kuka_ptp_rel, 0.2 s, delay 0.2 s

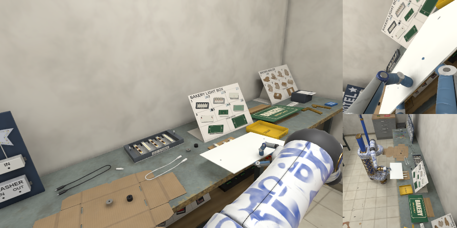R joints 82 74 2 62 90 78 45, 400 -578 123, 99 0 -11, -11 0 -99, 80, tips 0 20 119, 47 36 147, -55 35 149. Torso joints 586. Base. Camera -44 59 594, 82 -44 -36, -51 -86 -10

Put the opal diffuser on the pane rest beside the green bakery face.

PTP_REL {A1 0.29, A2 1.52, A3 -0.56, A4 -3.83, A5 -0.81, A6 0.60, A7 2.56}
GRIP(65.3)
